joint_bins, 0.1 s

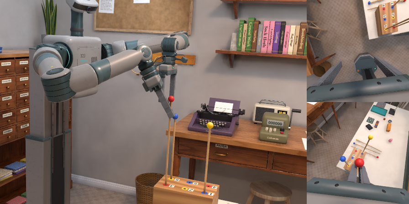R joints 77 48 -64 116 -113 86 -137, 663 -218 404, 47 17 -87, 34 -94 1, 7. L joints 106 33 -97 118 -77 86 -97, 509 118 404, 0 0 -100, 0 -100 0, 128. Torso joints 849. Camera 1140 -1490 705, -39 90 -19, 91 41 5

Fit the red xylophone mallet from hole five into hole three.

124 128 126 128 124 124 128 0 128 128 128 128 128 128 128 255 128
